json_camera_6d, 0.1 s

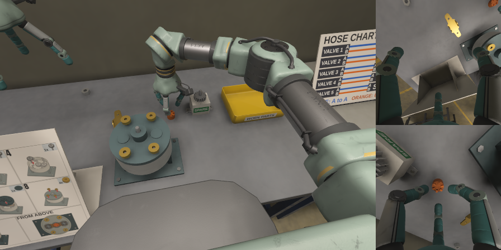R -69 -73 691, 0 61 79, -91 33 -26, 46, tips 0 -31 147, 27 15 146, -27 16 146. L -378 -149 444, 0 61 79, 98 -15 11, 142, tips 0 82 147, 71 -41 147, -71 -41 147. Camera 569, 0 -61 -79
{"right": {"position": [-0.069, -0.073, 0.691], "rotation": [0.418, 0.722, -0.552, -0.909, 0.330, -0.257], "gripper": 0.046, "thumb": [0.000, -0.031, 0.147], "index": [0.027, 0.015, 0.146], "middle": [-0.027, 0.016, 0.146]}, "left": {"position": [-0.378, -0.149, 0.444], "rotation": [-0.184, -0.776, 0.603, 0.983, -0.145, 0.113], "gripper": 0.142, "thumb": [0.000, 0.082, 0.147], "index": [0.071, -0.041, 0.147], "middle": [-0.071, -0.041, 0.147]}}

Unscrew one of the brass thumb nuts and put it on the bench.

{"right": {"position": [-0.072, -0.110, 0.621], "rotation": [0.418, 0.720, -0.554, -0.909, 0.329, -0.257], "gripper": 0.046, "thumb": [0.000, -0.030, 0.146], "index": [0.027, 0.015, 0.146], "middle": [-0.027, 0.015, 0.147]}, "left": {"position": [-0.378, -0.149, 0.444], "rotation": [-0.184, -0.777, 0.602, 0.983, -0.144, 0.114], "gripper": 0.142, "thumb": [0.000, 0.082, 0.147], "index": [0.071, -0.041, 0.147], "middle": [-0.071, -0.041, 0.147]}}
